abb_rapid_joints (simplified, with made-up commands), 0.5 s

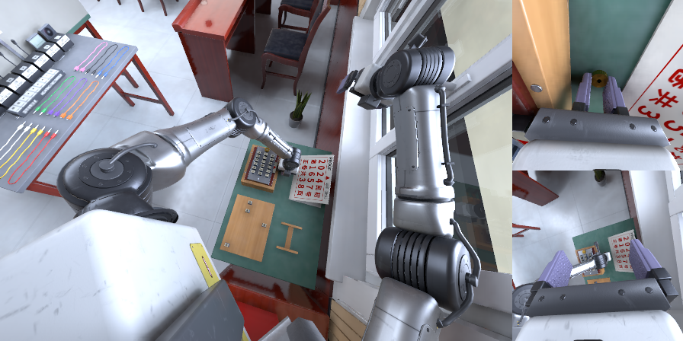R joints 79 -12 -59 57 56 -77 28, 633 206 517, 35 45 -82, 57 -80 -19, 94. L joints 60 28 -115 64 78 -45 -92, 508 243 19, 0 0 -100, 66 -75 0, 22. Torso joints 511. Base. Head 57 68. Camera 191 48 875, 20 31 -93, 84 -54 0
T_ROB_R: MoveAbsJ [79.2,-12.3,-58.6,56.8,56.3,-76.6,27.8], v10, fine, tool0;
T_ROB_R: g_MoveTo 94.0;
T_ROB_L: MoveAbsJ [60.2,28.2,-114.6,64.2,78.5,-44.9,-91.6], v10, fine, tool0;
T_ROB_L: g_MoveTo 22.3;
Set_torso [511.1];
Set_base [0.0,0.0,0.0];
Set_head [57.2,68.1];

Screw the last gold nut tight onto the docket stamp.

T_ROB_L: MoveAbsJ [66.8,33.3,-116.2,76.4,76.2,-48.6,-84.3], v150, fine, tool0;
T_ROB_L: g_MoveTo 9.9;
Set_base [-0.1,-0.1,0.0];
